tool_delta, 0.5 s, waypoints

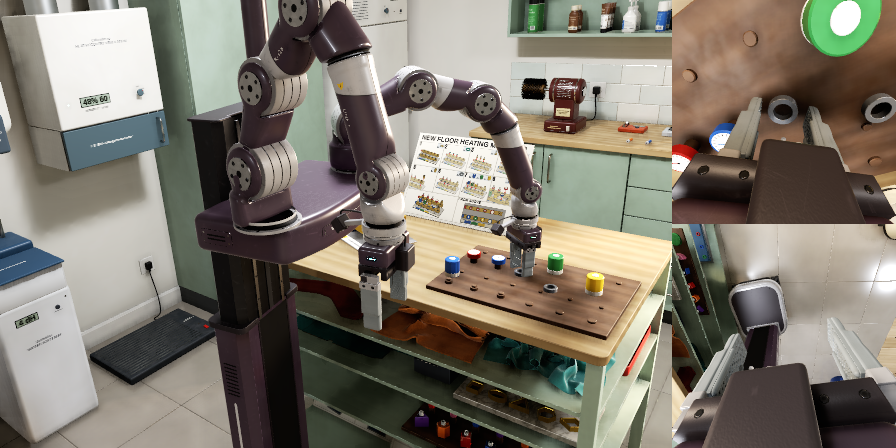R 54 490 855, 0 100 0, -48 0 -88, 94. L 459 725 1437, 0 100 0, 24 0 -97, 49. Base. Camera 759, -2 37 93, 100 6 0

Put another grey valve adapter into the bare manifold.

R500500500 L501500505500500500500 B500500500
